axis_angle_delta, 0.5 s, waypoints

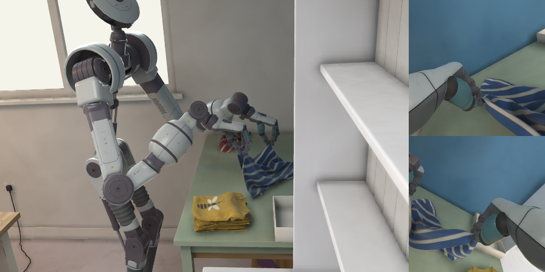R 602 -93 1004, 32 2 -95, 95 4 32, 0, tips 21 47 154, 31 62 155, 6 62 154. L 683 207 925, 16 5 -99, -95 -27 -17, 0, tips 20 -45 154, 30 -62 155, 6 -61 154. Base. Camera 907 -1690 1685, -26 90 -35, 96 26 -7

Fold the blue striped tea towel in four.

right position: -1.2 2.2 2.8; rotation: -0.11 -0.01 -0.99 2.0; thumb: 0.5 3.6 -1.6; index: -0.3 -2.2 -1.0; middle: 0.1 -1.0 -0.5
left position: 1.7 2.1 6.8; rotation: 0.11 -0.59 -0.80 6.2; thumb: 0.5 -3.4 -1.4; index: -0.1 2.2 -1.0; middle: 0.0 0.8 -0.4
base: 0.0 0.0 0.0
